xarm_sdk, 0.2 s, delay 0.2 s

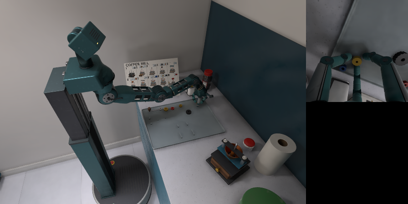R 705 155 22, 0 0 -100, -100 -4 0, 33, tips 0 -25 152, 22 12 152, -22 13 152. Base. Camera 209 -781 991, 11 72 -68, 98 -19 -4
arm.set_servo_cartesian([705.4, 155.2, 22.1, 179.7, 0.0, -87.5])
arm.set_gripper_position(192)
arm.move_thumb(0.0, -24.6, 152.4)
arm.move_index(21.6, 12.5, 152.4)
arm.move_middle(-22.1, 12.7, 152.3)
base.move(0.0, 0.0, 0.0)

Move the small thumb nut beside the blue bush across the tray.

arm.set_servo_cartesian([705.2, 155.2, 22.1, 179.7, 0.0, -87.5])
arm.set_gripper_position(133)
arm.move_thumb(0.0, -19.6, 152.4)
arm.move_index(17.1, 9.2, 152.5)
arm.move_middle(-18.1, 10.7, 152.3)
base.move(0.1, 0.0, 0.0)
